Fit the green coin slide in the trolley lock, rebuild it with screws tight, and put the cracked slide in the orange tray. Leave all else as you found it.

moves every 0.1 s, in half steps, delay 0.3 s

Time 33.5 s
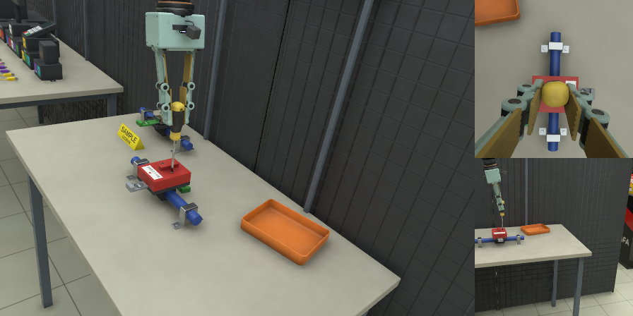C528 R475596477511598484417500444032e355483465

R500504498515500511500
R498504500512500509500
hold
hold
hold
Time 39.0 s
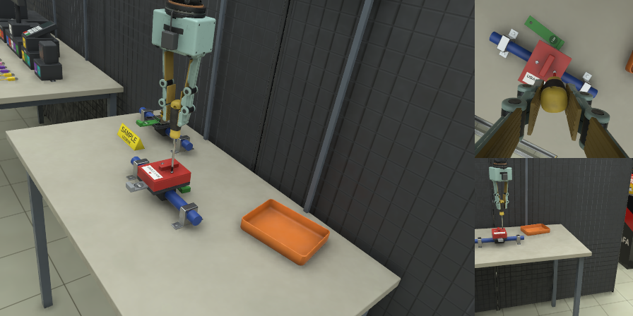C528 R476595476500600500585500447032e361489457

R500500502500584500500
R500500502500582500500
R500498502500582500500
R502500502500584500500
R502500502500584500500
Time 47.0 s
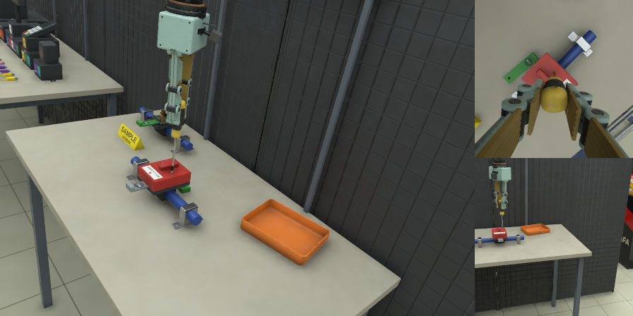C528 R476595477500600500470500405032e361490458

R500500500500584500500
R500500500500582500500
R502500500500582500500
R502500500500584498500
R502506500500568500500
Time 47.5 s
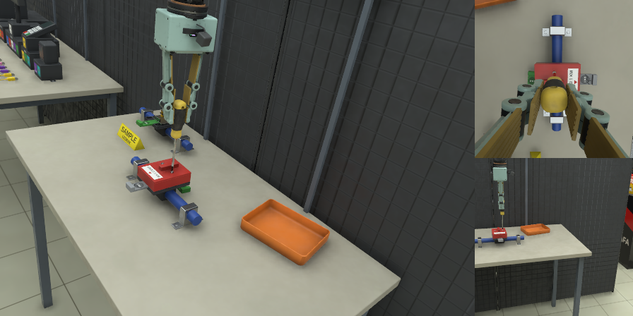C528 R476595477500600500412500452032e362491458

R500508500500536500500
R500512500500494500500
R498506500500454500500
R498504500500426500500
R500506500500416502500
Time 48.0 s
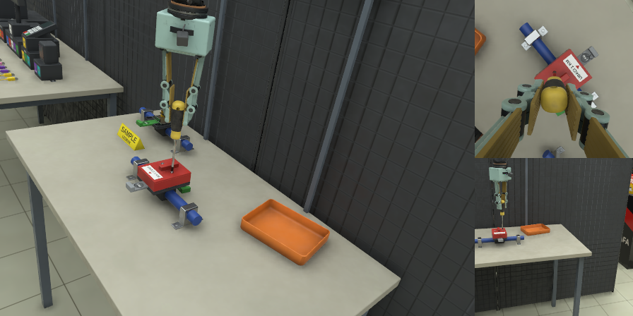C528 R477596477500600500401500512032e362491458

R498506500500414500500
R498506500500416500500
R498506500500416500500
R500504500500414500500
R500506500500414500500
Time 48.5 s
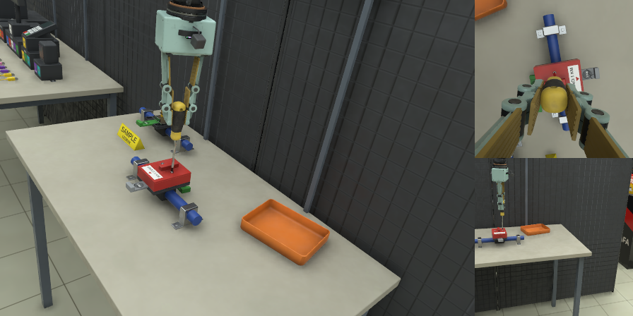C528 R476596477500600500411500454032e361490458

R500506500500414500500
R500506500500414500500
R498506498500414500500
R500506498500414500500
R500506498500414500500
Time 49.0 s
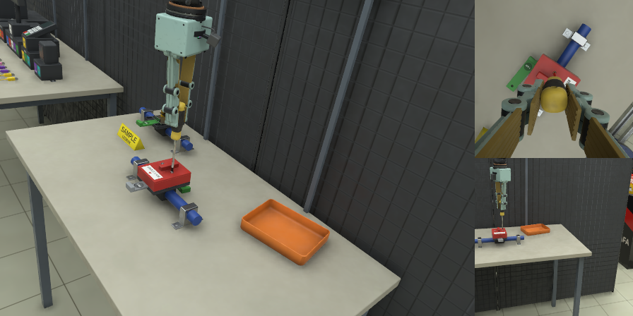C528 R476596477500600500468500405032e361490458

R500506500500416500500
R500506500500416500500
R500506500500414500500
R500506498500414500500
R500506498500414500500
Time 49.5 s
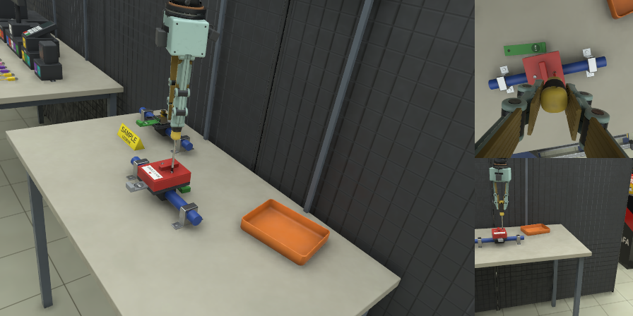C528 R476596476500600500542500409032e361490457

R500506498500414500500
R502506500500414500500
R502506500500416500500
R502506500498416500500
R502504500500414500500
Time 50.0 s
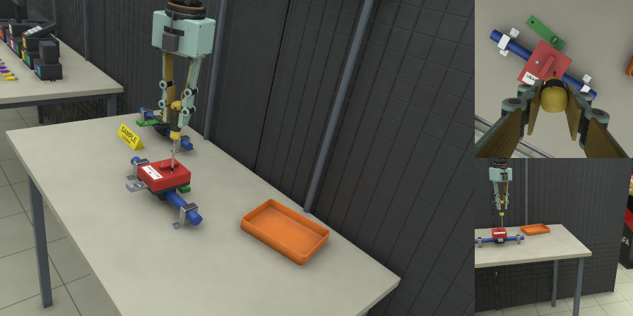C528 R476596476500600500594500465032e361490457

R502504500500414500500
R502504500500414500500
R502504500500414500500
R502504502500414500500
R502504502500414500500
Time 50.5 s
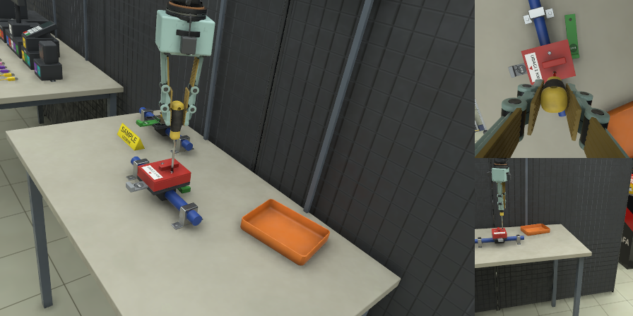C528 R476596476500600500592500539032e362490457

R502504502500414500500
R502506502500416500500
R502506502500426500500
R500506500500456500500
hold
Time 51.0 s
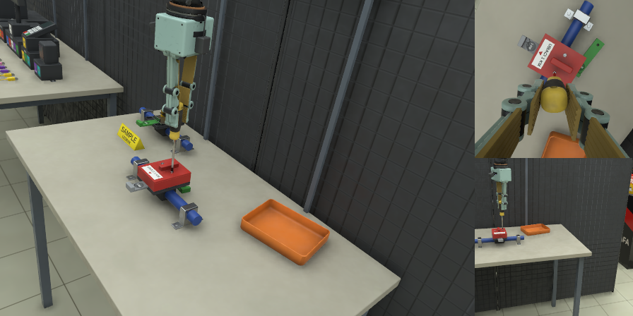C528 R477596476500600500539500592032e362491457

hold
hold
R500498502
R500490502500504500500
R500490500500532500500
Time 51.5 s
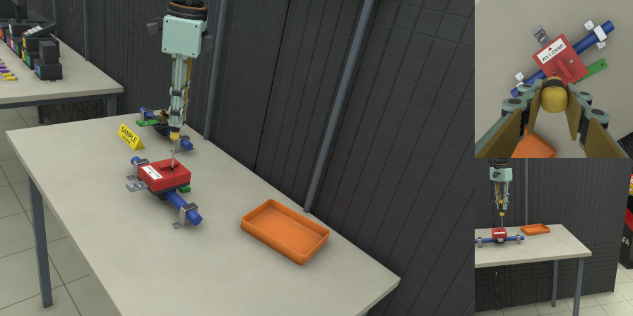C528 R477596476500600500505500600032e362491457

R498494498500564500500
R498500498500582500500
R498498500500584500500
R498498500500584500500
R500500500500584500500
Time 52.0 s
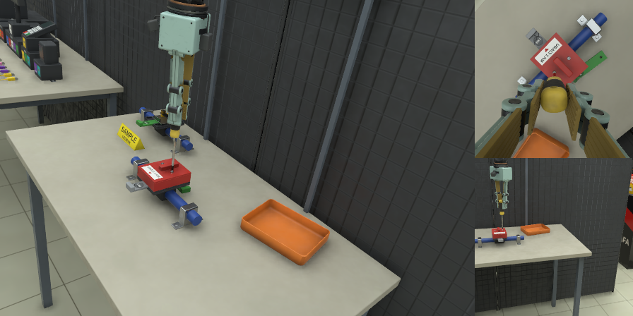C528 R477595476500600500528500596032e362491457

R500500500500584500500
R498498500500584500500
R498498502500582500500
R498500502500582500500
R498500502500584500500
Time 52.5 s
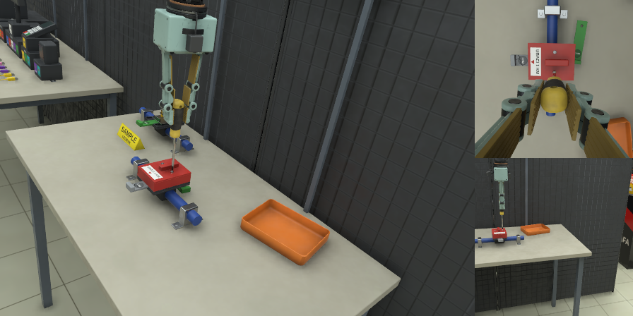C528 R476595476500600500587500549032e361490457

R498500500500584500500
R498498500500584500500
R500500502500584500500
R500500502500584502500
R500502502500582500500
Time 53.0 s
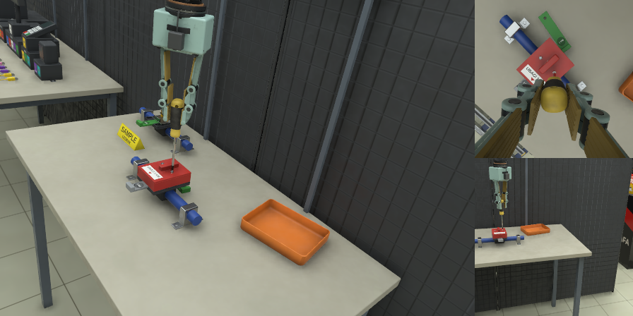C528 R476594476500600500597500475032e361489457

R500502502500582500500
R500498502500584500500
R500498502500584500500
R500500500500584500500
R500498500500584500500
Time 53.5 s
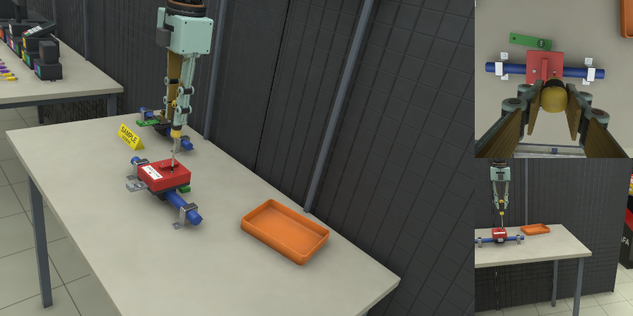C528 R476595476500600500553500415032e361490458

R502498500502584500500
R502500502500584500500
R502500502500584500500
R502500502500584500500
R500500500500582500500
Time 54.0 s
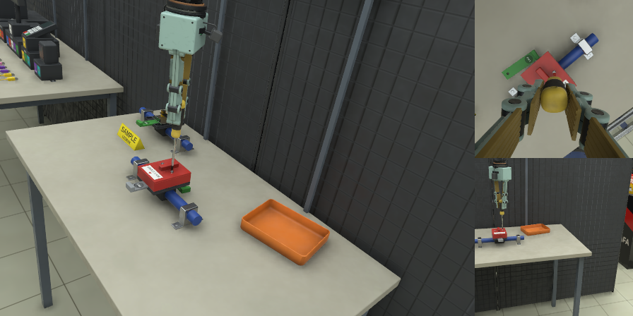C528 R476594477500600500479500402032e361490458

R502500500500584500500
R502500500500584500500
R502498500500584500500
R500500498500582500500
R500502498500580500500
